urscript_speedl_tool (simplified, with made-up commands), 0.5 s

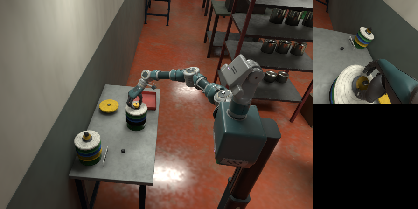R -82 1054 1288, -1 100 0, -82 -1 -58, 52, tips 21 10 124, 24 77 126, 6 78 126, -10 41 64, -21 39 57. Base. Camera 1246, 4 63 78, 100 -6 0

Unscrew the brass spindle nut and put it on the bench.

speedl(in_tool([-0.013, 0.025, -0.001, 0.00, 0.00, 0.00]), a=5)
rq_move(36)
set_thumb([-0.002, -0.015, -0.001])
set_index([-0.002, 0.021, 0.000])
set_middle([0.000, 0.020, 0.000])
set_ring([0.000, -0.002, 0.001])
set_little([0.000, 0.000, 0.002])
set_base([0.000, 0.000, 0.003])
